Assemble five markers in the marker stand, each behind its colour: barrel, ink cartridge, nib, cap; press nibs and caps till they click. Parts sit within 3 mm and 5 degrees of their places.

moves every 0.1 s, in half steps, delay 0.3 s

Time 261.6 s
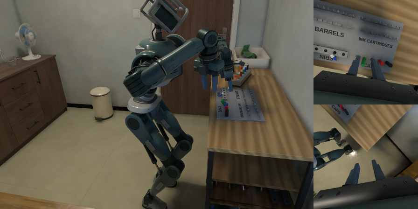C527 R550598467512599512571500429036e478578443 L601642561523597494479499402032e599592642

L485558473
L496538493
hold
hold
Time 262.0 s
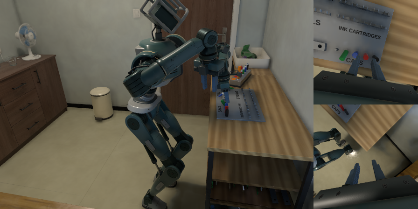C527 R550598467512599512571500429036e478578443 L593652544522597495479500402032e601597621

hold
L501518502
L501536502
L501542502
L500534500500498500468e499508498
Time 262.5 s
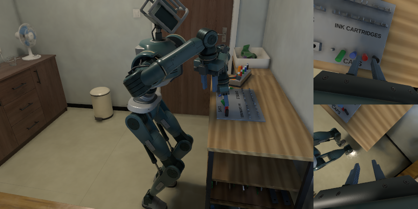C527 R550598467512599512571500429036e478578442 L593656544523597494479499402032e600600620

L500522500e499504498
hold
hold
L500494500
